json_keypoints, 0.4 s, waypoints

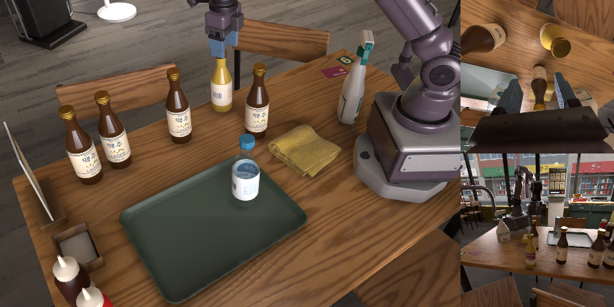R 455 -213 246, 0 1 -100, -50 -87 0, 58. Camera 464 694 763, -2 -71 -71, -100 3 0
{"arm": {"points": [455.1, -213.2, 366.3, 474.2, -178.8, 246.4, 435.3, -246.4, 246.1]}}

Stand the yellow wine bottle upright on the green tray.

{"arm": {"points": [464.4, -272.5, 366.1, 483.4, -238.8, 246.1, 444.6, -306.4, 246.2]}}
